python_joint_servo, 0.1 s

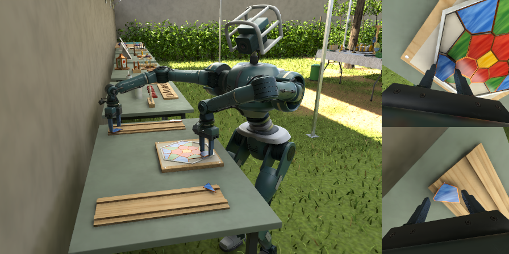R joints 97 61 -115 52 -76 78 46, 499 -571 841, 0 0 -100, -84 -54 0, 76. L joints 105 14 -114 110 -83 66 91, 359 9 839, 0 0 -100, -2 -100 0, 44. Torso joints 321. Base. Camera 1251 883 1400, -63 -70 -34, -74 68 -1
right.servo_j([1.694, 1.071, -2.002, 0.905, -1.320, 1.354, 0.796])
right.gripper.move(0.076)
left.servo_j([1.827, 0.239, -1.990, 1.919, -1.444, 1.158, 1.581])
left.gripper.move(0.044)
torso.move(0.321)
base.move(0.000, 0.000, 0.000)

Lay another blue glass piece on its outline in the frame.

right.servo_j([1.673, 1.066, -2.000, 0.899, -1.314, 1.337, 0.793])
left.servo_j([1.821, 0.235, -1.993, 1.914, -1.448, 1.155, 1.581])
left.gripper.move(0.034)
